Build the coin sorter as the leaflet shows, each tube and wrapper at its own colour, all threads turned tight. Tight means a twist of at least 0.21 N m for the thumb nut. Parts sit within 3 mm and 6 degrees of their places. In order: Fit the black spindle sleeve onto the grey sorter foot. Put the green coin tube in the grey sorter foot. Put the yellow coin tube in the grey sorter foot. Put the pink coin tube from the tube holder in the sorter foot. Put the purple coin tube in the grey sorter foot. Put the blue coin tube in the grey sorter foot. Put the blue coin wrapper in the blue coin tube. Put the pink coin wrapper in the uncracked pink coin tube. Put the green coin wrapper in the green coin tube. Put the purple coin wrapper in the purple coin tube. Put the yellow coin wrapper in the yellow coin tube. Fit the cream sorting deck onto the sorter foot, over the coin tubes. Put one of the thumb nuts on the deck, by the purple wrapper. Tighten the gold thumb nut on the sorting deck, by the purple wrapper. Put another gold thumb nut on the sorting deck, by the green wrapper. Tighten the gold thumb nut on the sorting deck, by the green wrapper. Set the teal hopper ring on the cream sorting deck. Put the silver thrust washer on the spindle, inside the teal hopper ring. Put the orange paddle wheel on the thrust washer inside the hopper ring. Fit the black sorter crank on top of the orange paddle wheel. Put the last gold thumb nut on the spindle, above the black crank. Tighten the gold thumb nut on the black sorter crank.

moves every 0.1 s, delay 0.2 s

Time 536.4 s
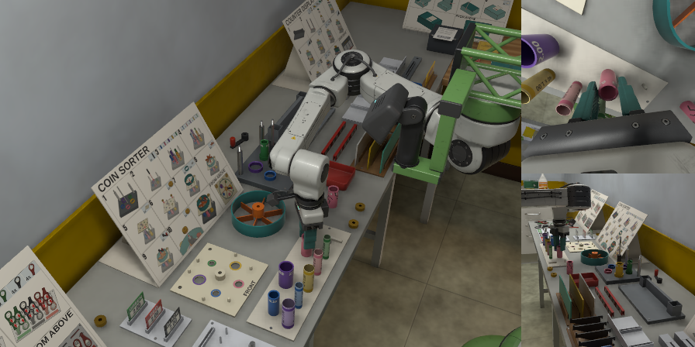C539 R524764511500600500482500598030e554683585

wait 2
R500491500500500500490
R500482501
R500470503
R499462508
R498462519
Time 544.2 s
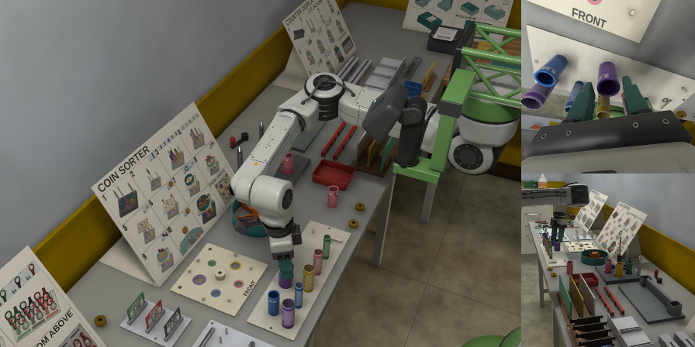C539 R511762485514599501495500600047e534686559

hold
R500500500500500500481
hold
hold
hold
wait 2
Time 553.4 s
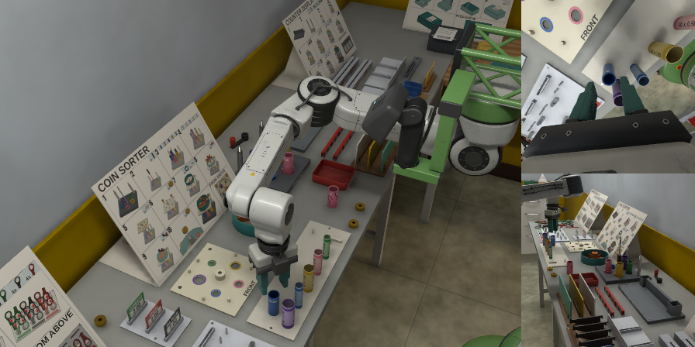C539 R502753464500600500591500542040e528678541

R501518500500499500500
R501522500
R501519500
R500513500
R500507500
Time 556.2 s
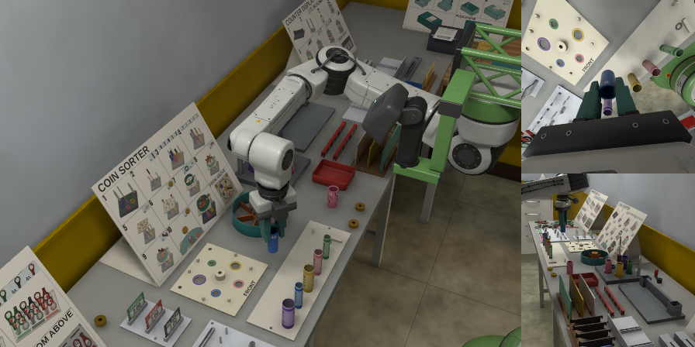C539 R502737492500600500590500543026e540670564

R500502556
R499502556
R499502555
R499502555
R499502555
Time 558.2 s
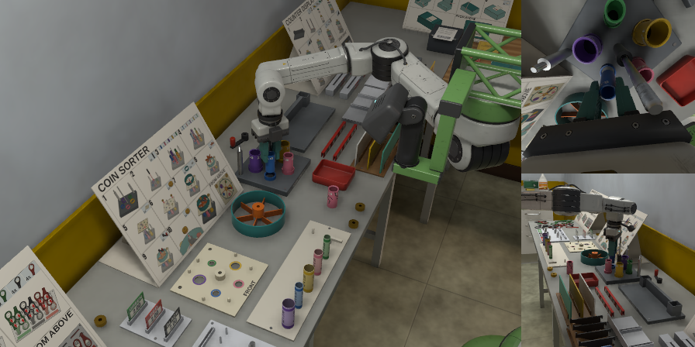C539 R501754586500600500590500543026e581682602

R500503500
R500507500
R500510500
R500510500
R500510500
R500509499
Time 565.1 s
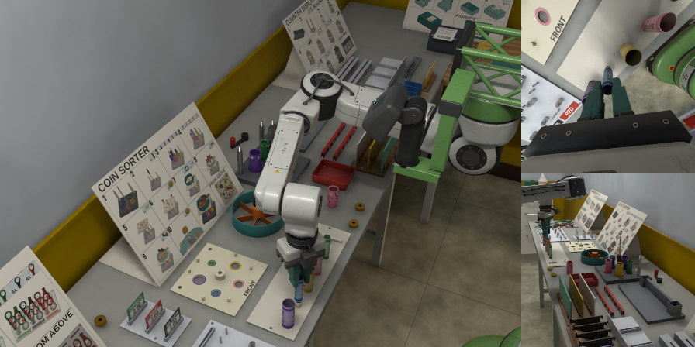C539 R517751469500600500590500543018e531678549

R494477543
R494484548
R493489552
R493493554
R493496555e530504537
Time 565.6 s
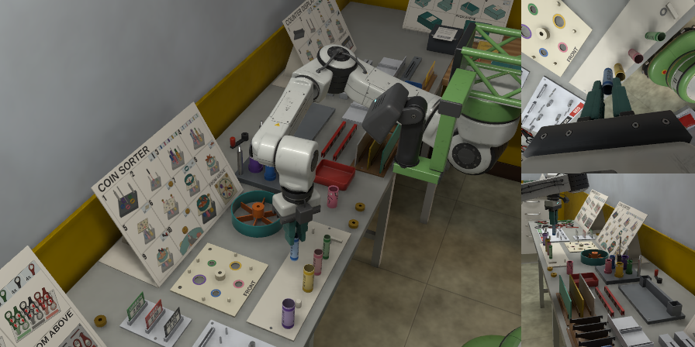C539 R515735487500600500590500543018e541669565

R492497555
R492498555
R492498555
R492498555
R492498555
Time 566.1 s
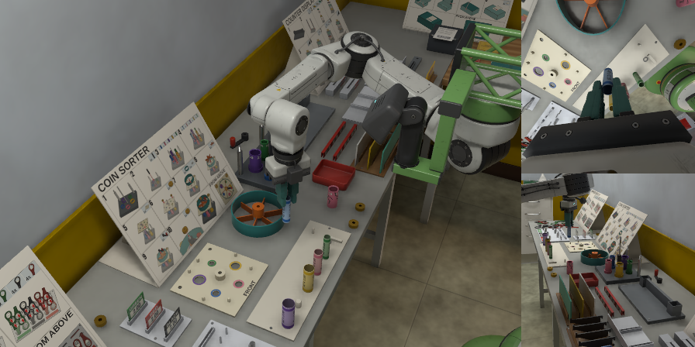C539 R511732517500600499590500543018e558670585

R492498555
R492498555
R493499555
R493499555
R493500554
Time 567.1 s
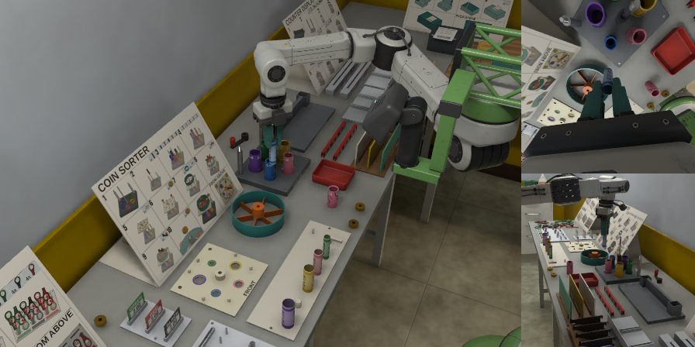C539 R503732575500600499590500543018e581674600

R499508509
hold
hold
hold
R500504499
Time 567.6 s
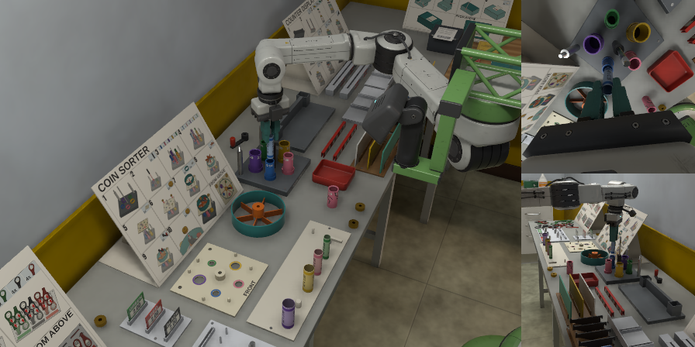C539 R501737586500600500590500543018e582677601

R499510499
R499516499
R500519500
R501524500
R500529500
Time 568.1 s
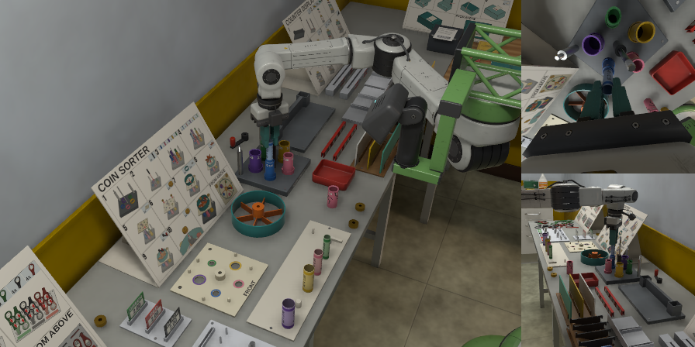C539 R501742585500600500590500543018e582679602

R500527500e499518501
R500519500e500515501
R501509500
R500503500
R500501500
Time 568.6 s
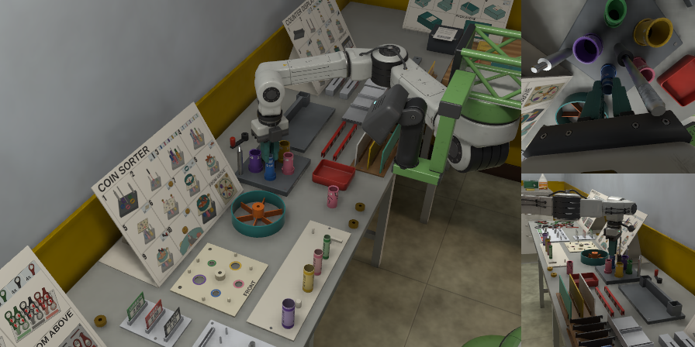C539 R501754586500600500590500543018e581687602

hold
R500500500500500501512
hold
hold
hold
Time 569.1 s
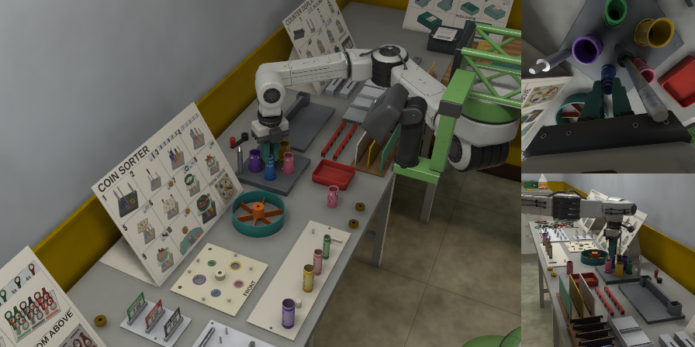C539 R501755586499600500590501543018e582688602

hold
R500499499
R500498499
R501491497
R503485493
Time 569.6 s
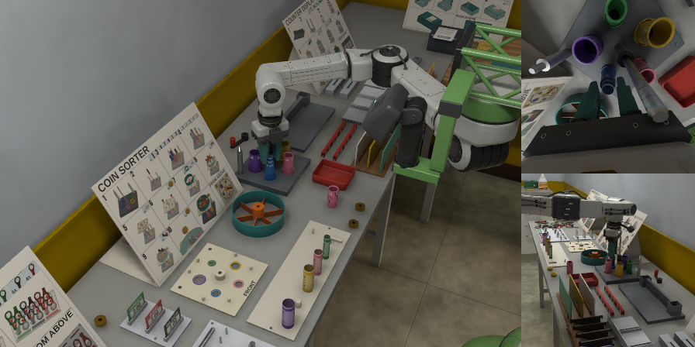C539 R501755585499600500590501543030e582688602

R508485478
R512489463500500499500
R515493454
R516496451
R516499450
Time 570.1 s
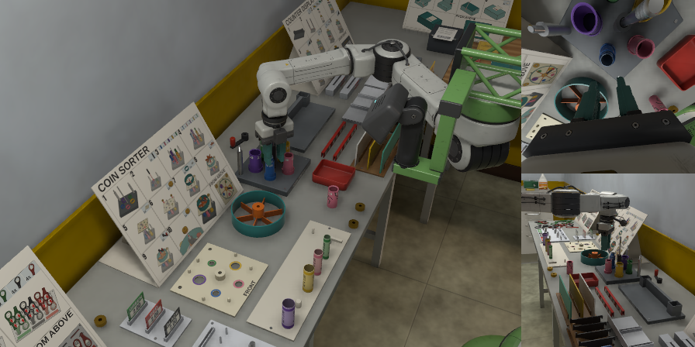C539 R505749574500600500590500543030e582684602

R516500449
R517500448
R517500448500500500503
R517501449
R517502449
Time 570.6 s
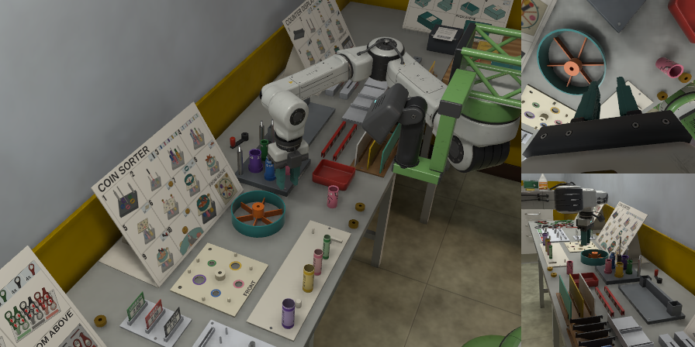C539 R513748546500600500590500543030e577681600

R516501448
R516501448
R516501449
R516501451
R516501453
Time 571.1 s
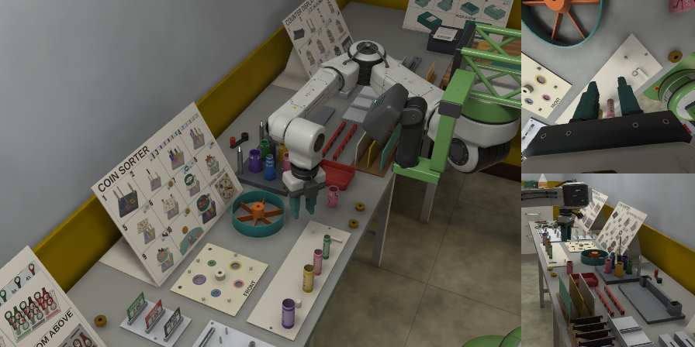C539 R522749519499600501590500543033e563680591

R515501455e470505472
R511500465e477504477
R508500476
R504500488
hold
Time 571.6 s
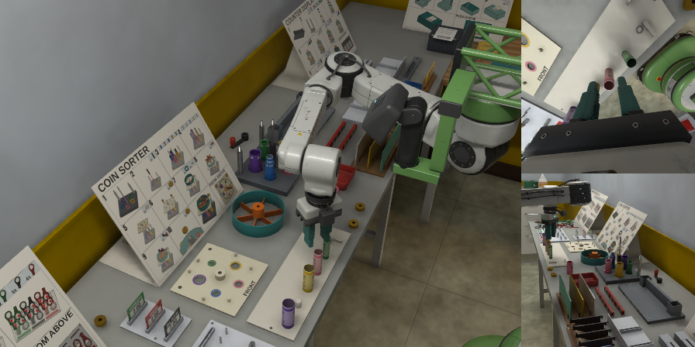C539 R529750496500600501590500543033e547680577

hold
R500504500
R501509500
R501515500
R501519500
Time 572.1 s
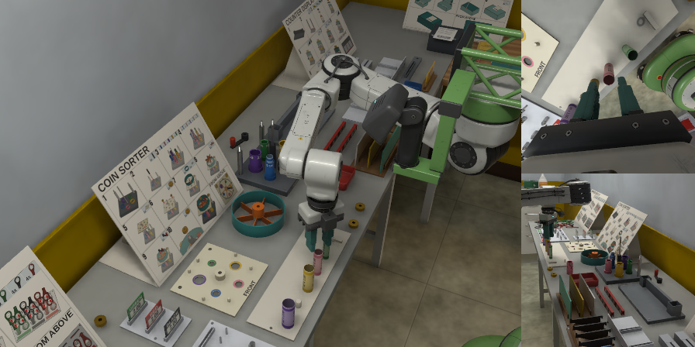C539 R530751494500600500590500543033e545681575

R500517500
R500512500
hold
R500501500
hold
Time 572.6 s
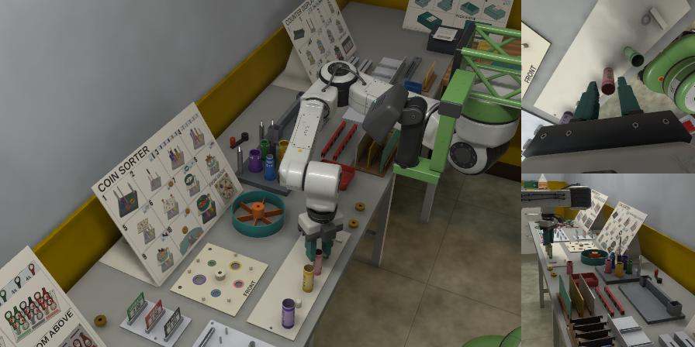C539 R530759494500600500590500543033e544685574

R500500500500500500483
hold
hold
hold
hold
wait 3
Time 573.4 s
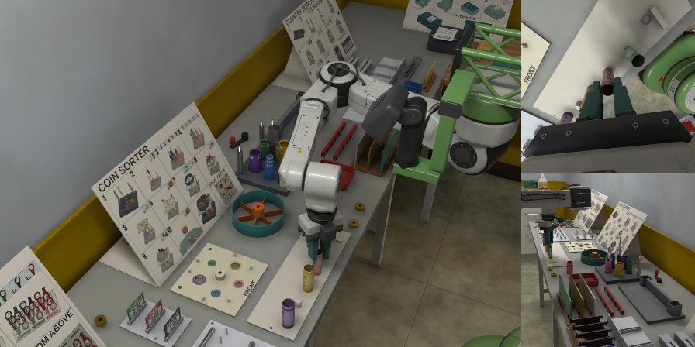C539 R530759494500600500590500543020e544686574

R500500500500500500494
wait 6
R500492500
R500482501
R500468503
R500460506
R498460517
R495466529
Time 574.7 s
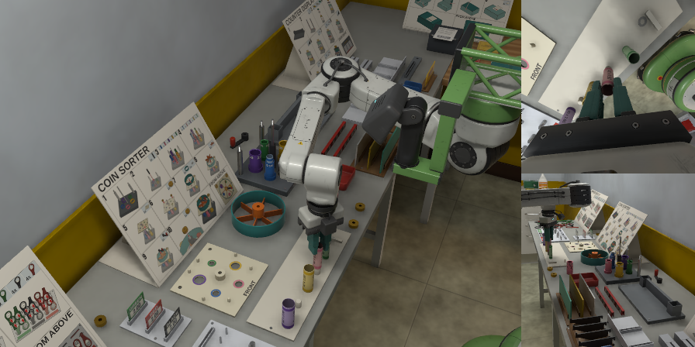C539 R530752495500600500590500543020e546681575

R494475539
R493482544
R492488548e537501531
R492492551e537504528
R492495552e537504525
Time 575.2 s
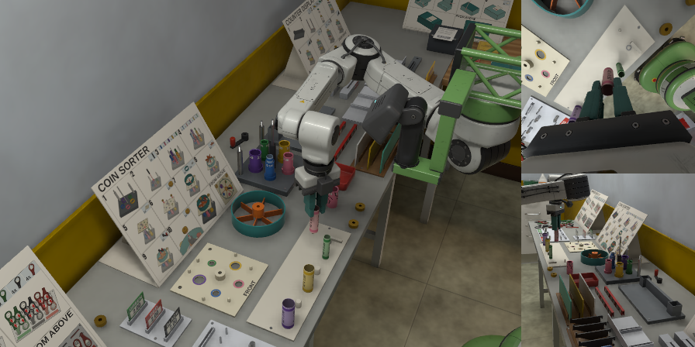C539 R527735511500600500590500543020e560673587

R492497552
R492498552
R492497552
R492497552
R492498552
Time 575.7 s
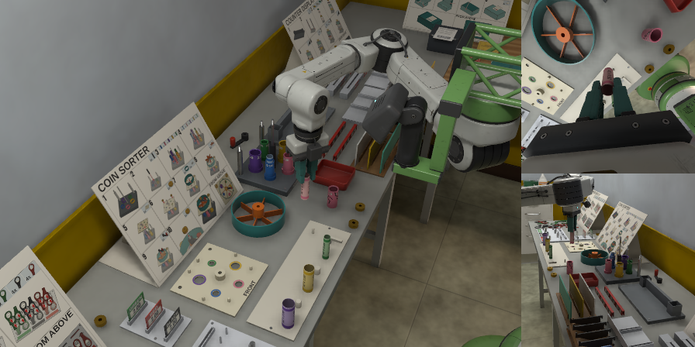C539 R523733539500600500590500543020e579675600

R492499553
R492499552
R492500551
R492501549
R492504547
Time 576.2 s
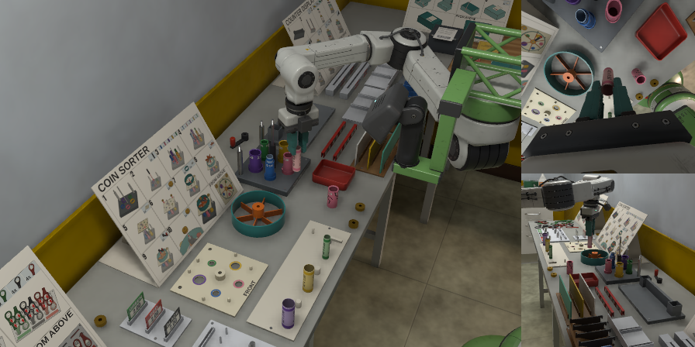C539 R519732567500600500590500543020e592677605

R493507543
R495510532
R497511519
R499508508
hold
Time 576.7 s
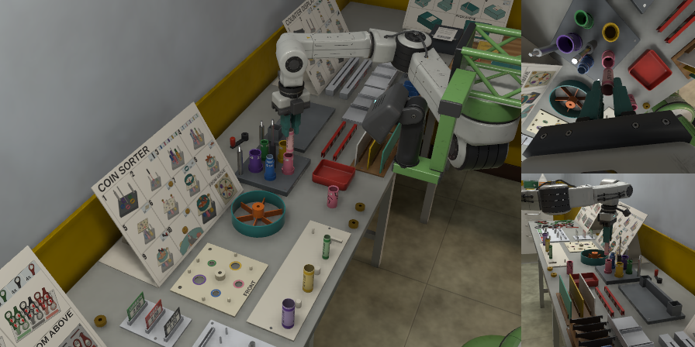C539 R515735591500600500590500543020e596679606

hold
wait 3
R499499499
hold
hold
hold
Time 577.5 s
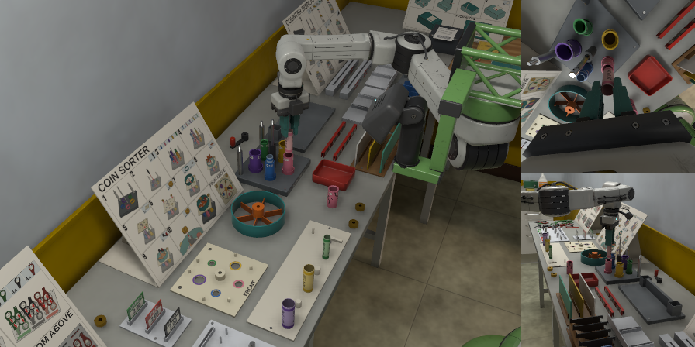C539 R515737593500600500590500543020e596680606

R500505500
R500511500500500501500
R500515500e500512501
R500518500e500513501
R500525500e499516501
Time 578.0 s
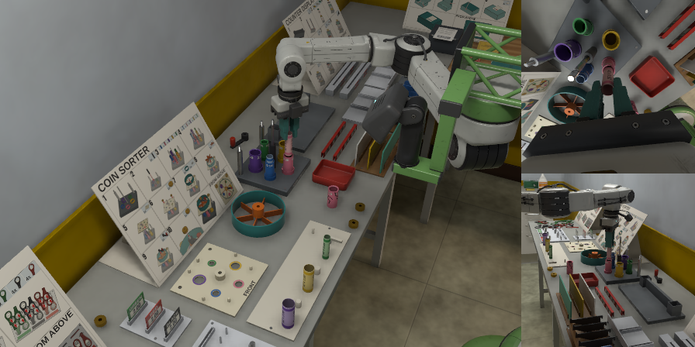C539 R514740593499600500590501543020e596682607

R501529500
R501527500
R500519500
R500510500
R500503500
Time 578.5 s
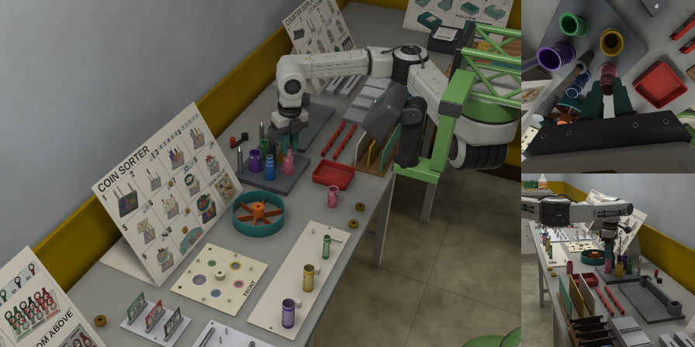C539 R515753593499600500590501543020e596690607

hold
hold
R500500500500500500512
hold
hold
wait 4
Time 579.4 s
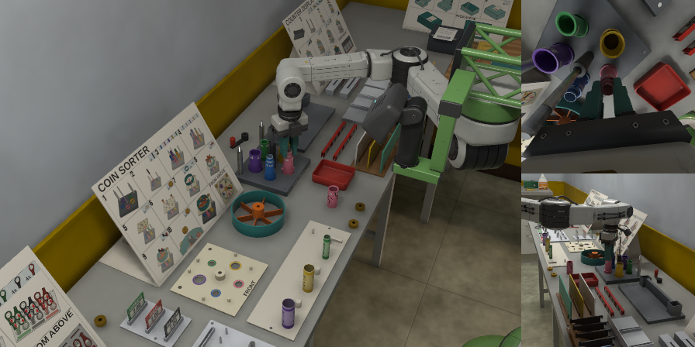C539 R514755593499600500590501543025e596691607

hold
R501495499
R501486497
R504482486
R508485468499500499500
R512491455498500499500
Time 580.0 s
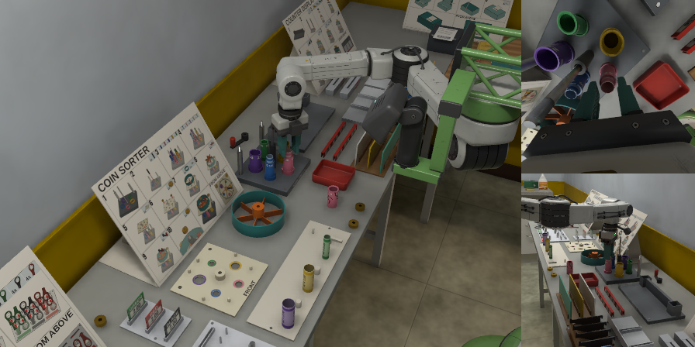C539 R515752592499600500590501543032e596690607

R513496449497500499500
R514499446497500498500
R514501445497500498500
R515501445497500498497
R515502446497500499497
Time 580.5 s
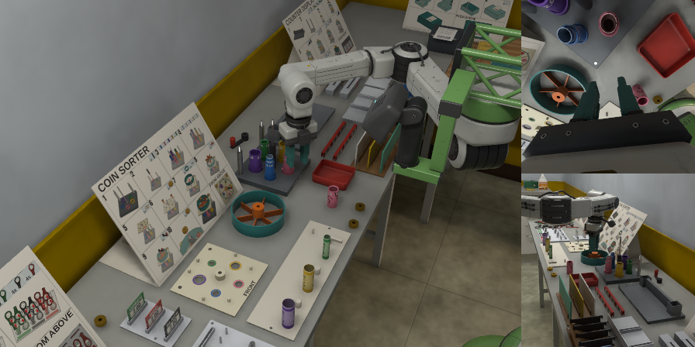C539 R520748569500600497590501543032e595687607

R514502445497500499497
R514501445497500498500e474505491
R514501446e470507489
R514501446498500499500e468506486
R514501446497500499500
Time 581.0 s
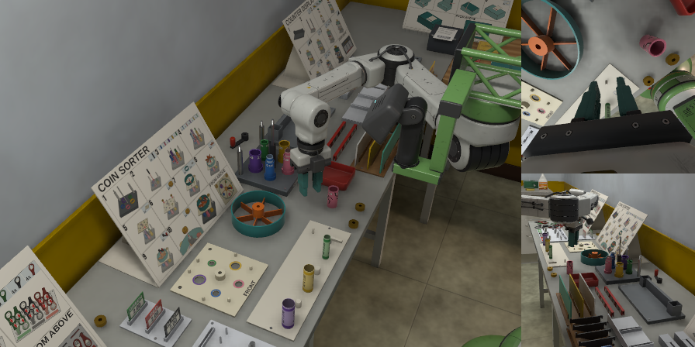C539 R528749540503600492590501543029e584689603

R514502449497500498500
R511499456
R509501467498500499500
R505500481
R502500492
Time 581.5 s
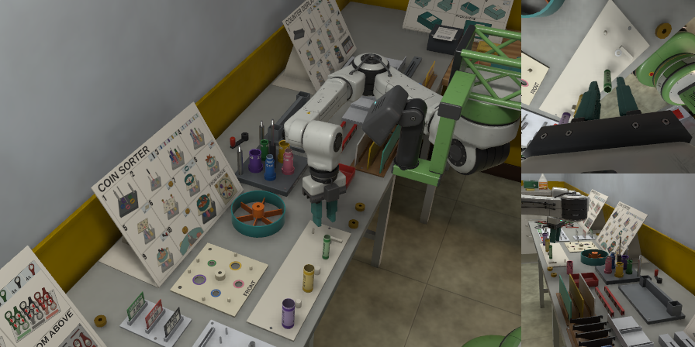C539 R535750512505599489590500543029e566690594

hold
hold
hold
hold
R500504500
R500509500
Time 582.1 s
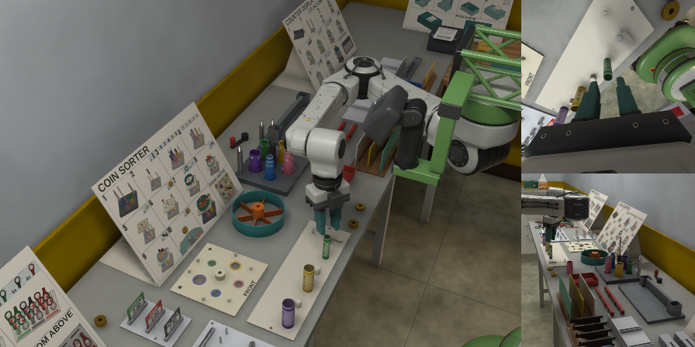C539 R536750507506599488590500543029e562691592

R501515500
R501519500
R500517501
R500511500
R500505500
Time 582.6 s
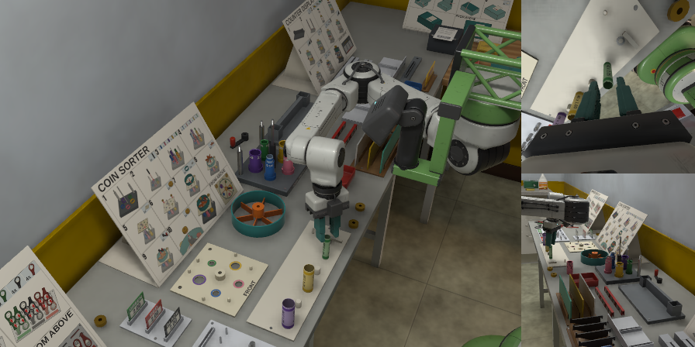C539 R537757507506599488590500543029e562694592

hold
hold
R500500500500500500482
hold
hold
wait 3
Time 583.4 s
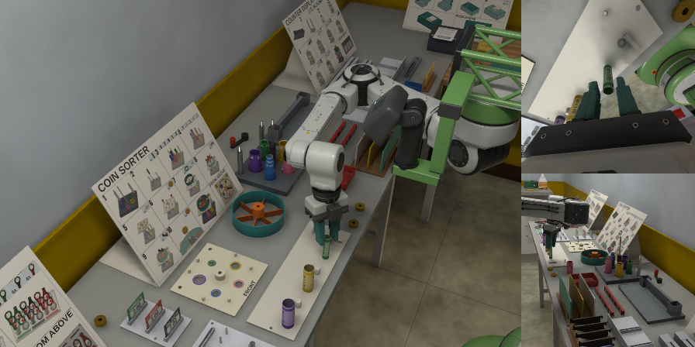C539 R536759507506599488590500543029e562696592

hold
hold
R501500500500500500494
hold
hold
R500500500
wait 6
R500492500
R500481502
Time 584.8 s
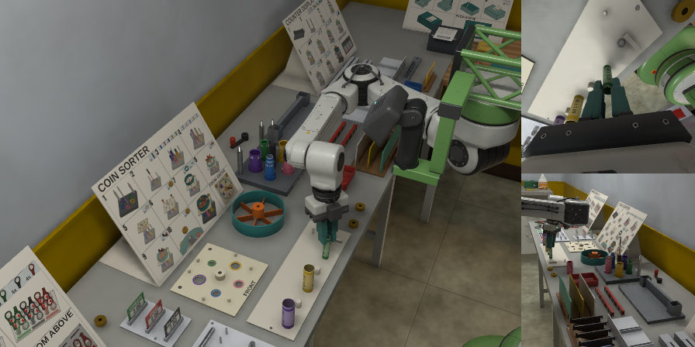C539 R537759507506599488590500543016e562696592

R498469507
R495463513
R490465525
R486471536
R484476543
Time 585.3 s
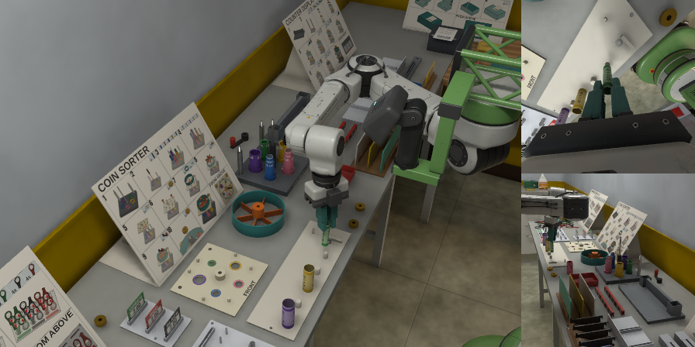C539 R535747510505599488590500543016e565689593

R483478545e526495513
R482479546
R481480546
R482479546
R482479547
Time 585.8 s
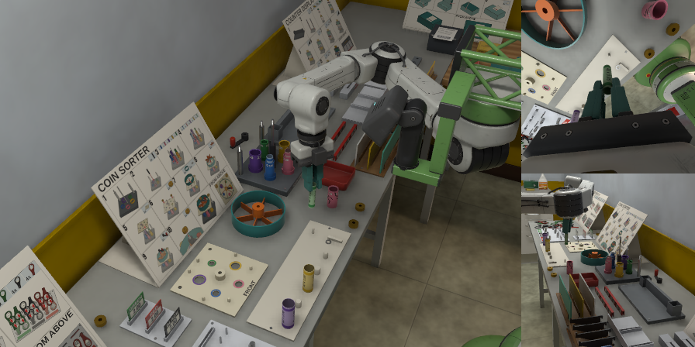C539 R527734533506599487590500543016e579684601

R482479547
R482479546
R482479545
R482479546e502479497
R482479547e499477495
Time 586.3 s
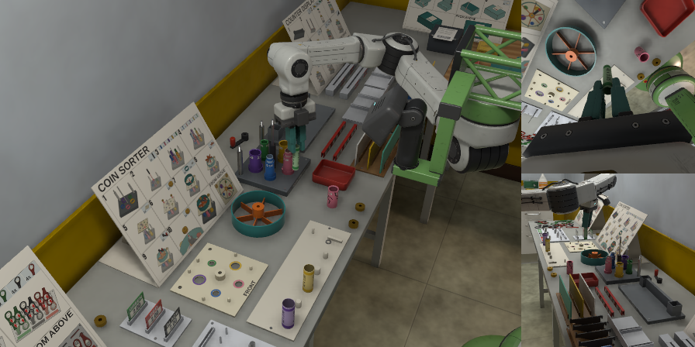C539 R517723558506599487590500543016e586679603

R482479546
R482480546
R482479546
R481481546
R482487545
